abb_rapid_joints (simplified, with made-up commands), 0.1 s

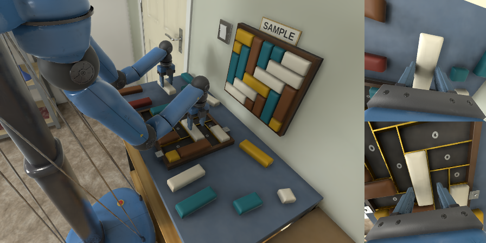R joints -20 19 93 0 -112 108, 516 -59 68, 0 0 -100, 100 3 0, 58. L joints 15 20 93 0 -112 -100, 533 334 72, 1 0 -100, 100 9 1, 48. Torso joints 845. Base. Camera 99 -677 741, 36 66 -66, 89 -45 4
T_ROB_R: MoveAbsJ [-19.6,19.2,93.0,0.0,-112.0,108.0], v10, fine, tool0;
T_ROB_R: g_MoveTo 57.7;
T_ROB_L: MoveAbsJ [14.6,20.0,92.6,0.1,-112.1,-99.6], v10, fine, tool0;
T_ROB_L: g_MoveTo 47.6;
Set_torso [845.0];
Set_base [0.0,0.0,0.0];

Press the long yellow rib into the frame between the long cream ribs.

T_ROB_R: MoveAbsJ [-16.0,21.7,90.2,0.0,-111.8,102.8], v200, fine, tool0;
T_ROB_R: g_MoveTo 70.7;
T_ROB_L: MoveAbsJ [11.8,16.5,100.4,0.6,-114.5,-97.2], v400, fine, tool0;
T_ROB_L: g_MoveTo 37.9;
Set_base [0.0,0.1,0.0];
